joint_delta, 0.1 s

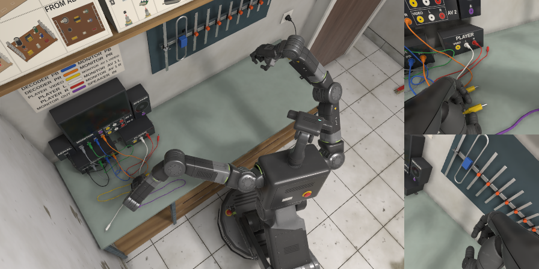R joints 150 -1 -71 44 -83 99 -155, 501 58 529, 0 0 -100, 87 50 0, 8, tips 18 31 106, 18 64 108, 7 43 74, -10 40 66, -22 39 60. L joints 143 60 113 74 -104 -84 -103, 257 651 5, 9 -49 -87, -98 -19 1, 8, tips 17 -30 106, 18 -63 108, 7 -43 74, -10 -40 66, -21 -39 59. Torso joints 134. Base. Camera -269 607 1604, 41 -17 -89, -27 -96 6

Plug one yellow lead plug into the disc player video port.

R500500500500500500500501t500500500i500500500m500500500r500500500l500500500 L495509510494500504497500t500499500i500499500m500499500r499500500l500500500 B500500500
